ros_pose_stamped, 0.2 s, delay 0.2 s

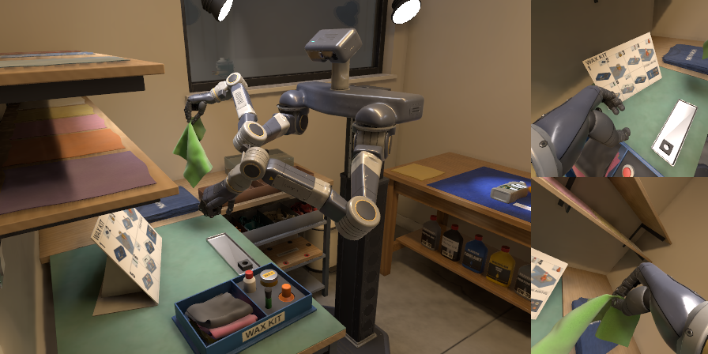R 432 -428 1272, 36 -27 -89, 73 -52 45, 0, tips 14 35 125, 19 49 125, 6 48 126, -10 43 56, -22 42 51. L 547 56 1091, -22 -36 -91, -85 52 0, 34, tips 15 -22 124, 24 -71 125, 6 -71 125, -9 -40 66, -21 -39 60. Base. Camera 955 988 1576, -49 -80 -35, -85 53 -3
right_pose: {position: {x: 0.4316, y: -0.4283, z: 1.2716}, orientation: {x: 0.865, y: 0.445, z: 0.101, w: 0.208}}
right_gripper: {position: 0.0000}
right_thumb: {thumb_x: 0.0137, thumb_y: 0.0348, thumb_z: 0.1255}
right_index: {index_x: 0.0187, index_y: 0.0493, index_z: 0.1250}
right_middle: {middle_x: 0.0058, middle_y: 0.0480, middle_z: 0.1264}
right_ring: {ring_x: -0.0099, ring_y: 0.0430, ring_z: 0.0559}
right_little: {little_x: -0.0217, little_y: 0.0417, little_z: 0.0506}
left_pose: {position: {x: 0.5469, y: 0.0564, z: 1.0912}, orientation: {x: 0.477, y: -0.852, z: 0.105, w: 0.190}}
left_gripper: {position: 0.0344}
left_thumb: {thumb_x: 0.0149, thumb_y: -0.0219, thumb_z: 0.1242}
left_index: {index_x: 0.0238, index_y: -0.0713, index_z: 0.1253}
left_middle: {middle_x: 0.0064, middle_y: -0.0714, middle_z: 0.1253}
left_ring: {ring_x: -0.0095, ring_y: -0.0402, ring_z: 0.0662}
left_little: {little_x: -0.0211, little_y: -0.0392, little_z: 0.0599}
base: {forward: 0.0000, left: 0.0000, turn_left: 0.000}

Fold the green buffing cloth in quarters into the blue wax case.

right_pose: {position: {x: 0.4690, y: -0.3992, z: 1.2814}, orientation: {x: 0.851, y: 0.477, z: 0.107, w: 0.195}}
right_thumb: {thumb_x: 0.0180, thumb_y: 0.0635, thumb_z: 0.1145}
right_index: {index_x: 0.0195, index_y: 0.0350, index_z: 0.1191}
right_middle: {middle_x: 0.0047, middle_y: 0.0351, middle_z: 0.1188}
right_ring: {ring_x: -0.0101, ring_y: 0.0432, ring_z: 0.0557}
right_little: {little_x: -0.0213, little_y: 0.0418, little_z: 0.0505}
left_pose: {position: {x: 0.5471, y: 0.0566, z: 1.0916}, orientation: {x: 0.477, y: -0.852, z: 0.105, w: 0.190}}
left_gripper: {position: 0.0342}
left_thumb: {thumb_x: 0.0150, thumb_y: -0.0219, thumb_z: 0.1243}
left_index: {index_x: 0.0242, index_y: -0.0706, index_z: 0.1253}
left_middle: {middle_x: 0.0063, middle_y: -0.0714, middle_z: 0.1253}
left_ring: {ring_x: -0.0095, ring_y: -0.0402, ring_z: 0.0655}
left_little: {little_x: -0.0209, little_y: -0.0392, little_z: 0.0600}
base: {forward: 0.0000, left: 0.0001, turn_left: 0.000}
